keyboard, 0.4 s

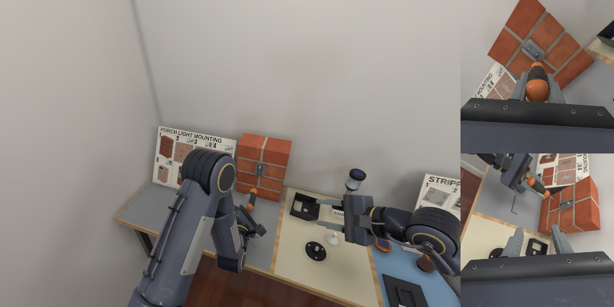R 259 461 347, -52 58 62, 5 -71 70, 48. L 75 582 491, 33 0 95, 54 82 -19, 29. Base. Camera 746, 0 59 81, 100 0 0

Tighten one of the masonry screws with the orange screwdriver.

L> a3 s10 k8 l22 x29
